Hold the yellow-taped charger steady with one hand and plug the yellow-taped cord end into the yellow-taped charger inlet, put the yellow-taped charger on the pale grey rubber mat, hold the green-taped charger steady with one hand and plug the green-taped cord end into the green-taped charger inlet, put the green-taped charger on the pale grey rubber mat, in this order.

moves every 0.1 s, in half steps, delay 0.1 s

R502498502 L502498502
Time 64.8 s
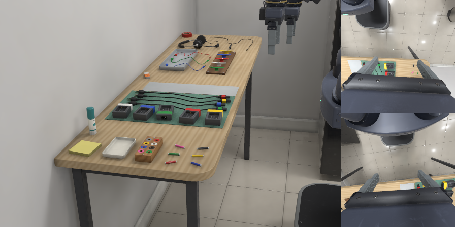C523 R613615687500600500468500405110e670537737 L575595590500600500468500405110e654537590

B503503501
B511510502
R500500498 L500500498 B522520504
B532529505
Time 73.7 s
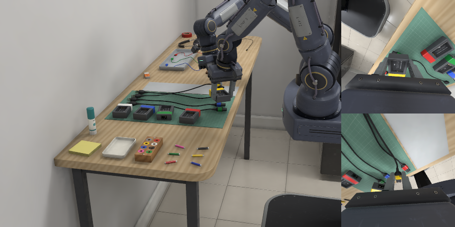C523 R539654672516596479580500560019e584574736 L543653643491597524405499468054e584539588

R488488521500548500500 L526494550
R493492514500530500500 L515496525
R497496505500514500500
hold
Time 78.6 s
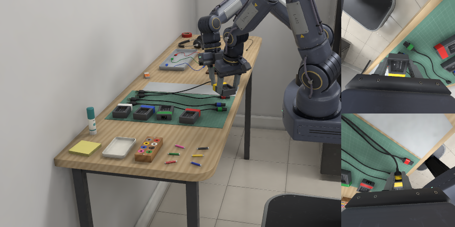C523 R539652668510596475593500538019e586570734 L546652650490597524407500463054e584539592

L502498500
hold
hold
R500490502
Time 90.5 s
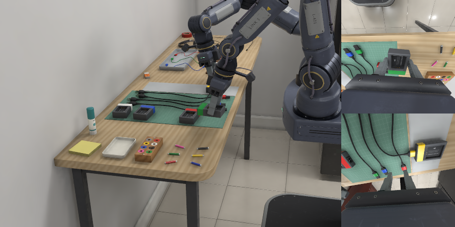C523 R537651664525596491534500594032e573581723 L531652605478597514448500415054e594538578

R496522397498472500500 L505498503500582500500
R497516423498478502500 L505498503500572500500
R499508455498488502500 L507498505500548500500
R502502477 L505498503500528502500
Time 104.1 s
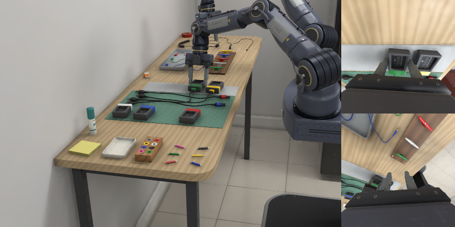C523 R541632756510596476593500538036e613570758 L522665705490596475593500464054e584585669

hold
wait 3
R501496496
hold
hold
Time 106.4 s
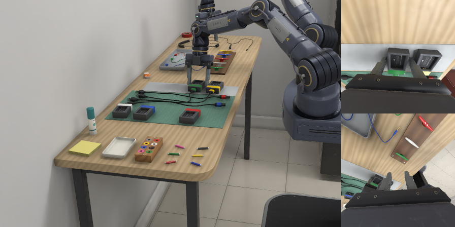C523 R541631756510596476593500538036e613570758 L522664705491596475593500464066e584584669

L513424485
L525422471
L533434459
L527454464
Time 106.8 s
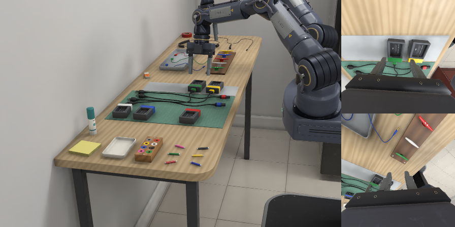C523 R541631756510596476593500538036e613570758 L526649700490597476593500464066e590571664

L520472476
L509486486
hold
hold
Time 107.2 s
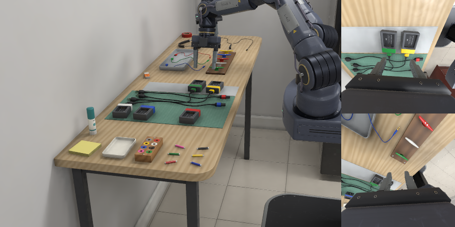C523 R541631756510596476593500538036e613570758 L529644696490596476593500464066e593567662

hold
hold
hold
hold
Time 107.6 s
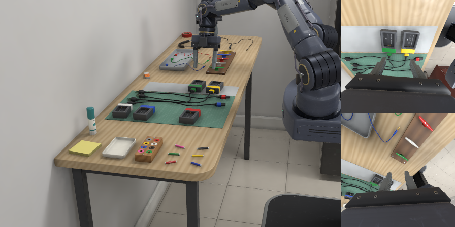C523 R541631756510596476593500538036e613570758 L529644696491596475593500464066e593567662

hold
hold
hold
hold
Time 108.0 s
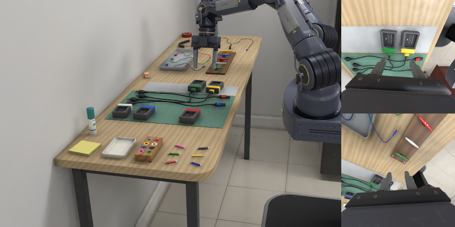C523 R541631756510596476593500538036e613570758 L529644696491596475593500464066e593567662

done
